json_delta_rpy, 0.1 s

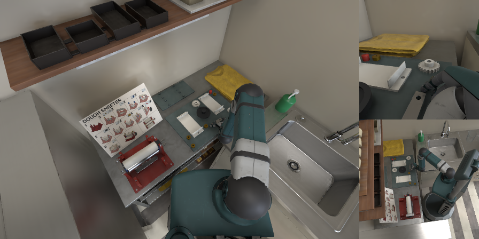R 580 -89 23, 55 38 -74, 57 -82 0, 69, tips 15 -10 123, 16 104 124, 6 44 74. Base. Camera 9 174 971, 53 1 -85, 1 -100 0

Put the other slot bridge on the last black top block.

{"arm": {"grip": 0.69, "thumb": {"thumb_x": -0.1, "thumb_y": 4.0, "thumb_z": 0.5}, "index": {"index_x": 0.0, "index_y": -4.0, "index_z": 0.5}}}
